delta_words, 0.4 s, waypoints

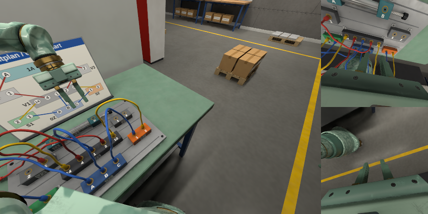R 444 320 99, -1 100 1, 81 0 59, 34. L -292 292 294, 37 86 -35, 71 -1 71, 32. Base. Head 12 47. Camera 498, 0 74 68, 100 0 0

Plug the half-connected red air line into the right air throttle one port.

R right 0 L left 39 up 77 away 13 tipaway 6 ccw 13 tipleft 8 E500500
